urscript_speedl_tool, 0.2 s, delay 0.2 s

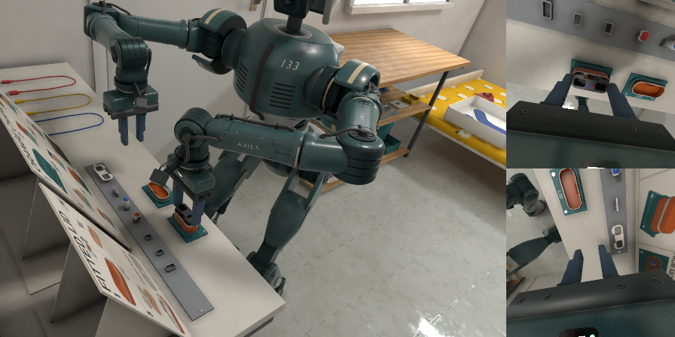R -198 537 796, 1 100 0, -77 1 -64, 28. L -42 594 634, 1 100 0, -63 1 77, 63. Base. Camera 1429, 10 58 81, 98 -17 0

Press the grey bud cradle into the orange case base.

speedl(in_tool([0.000, 0.000, 0.000, 0.00, 0.00, 0.00]), a=5) # right
rq_move(191) # right
speedl(in_tool([0.000, 0.000, 0.000, 0.00, 0.00, 0.00]), a=5) # left
rq_move(132) # left
set_base([0.000, 0.000, 0.00])
